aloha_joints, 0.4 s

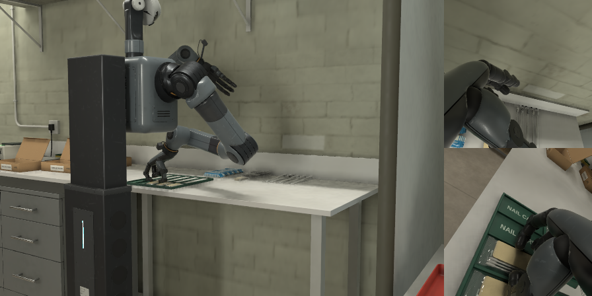R joints 31 26 -63 111 -131 62 168, 269 131 11, -3 -1 -100, 6 100 -1, 18, tips 17 23 108, 26 69 109, 6 45 63, -14 43 57. L joints 57 48 -19 100 -109 77 -87, 591 22 418, 7 -86 -51, -90 -28 35, 96, tips 17 13 122, 29 -106 123, 6 -107 125, -18 -107 121. Torso joints 752. Base. Camera -1078 -1301 308, 77 63 -8, 63 -78 0
[0.992, 0.843, -0.333, 1.738, -1.910, 1.338, -1.518, 1.00, 0.017, 0.013, 0.122, 0.029, -0.106, 0.123, 0.006, -0.107, 0.125, -0.018, -0.107, 0.121, 0.545, 0.458, -1.102, 1.937, -2.291, 1.085, 2.931, 0.19, 0.017, 0.023, 0.108, 0.026, 0.069, 0.109, 0.006, 0.045, 0.063, -0.014, 0.043, 0.057, 0.752, 0.000, 0.000, 0.000]

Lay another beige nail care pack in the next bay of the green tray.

[0.992, 0.843, -0.333, 1.738, -1.909, 1.338, -1.519, 1.00, 0.017, 0.013, 0.122, 0.029, -0.106, 0.124, 0.006, -0.107, 0.125, -0.018, -0.107, 0.121, 0.522, 0.448, -1.085, 1.935, -2.301, 1.098, 2.912, 0.23, 0.017, 0.020, 0.108, 0.026, 0.071, 0.109, 0.006, 0.045, 0.063, -0.013, 0.043, 0.057, 0.752, 0.000, 0.000, 0.000]
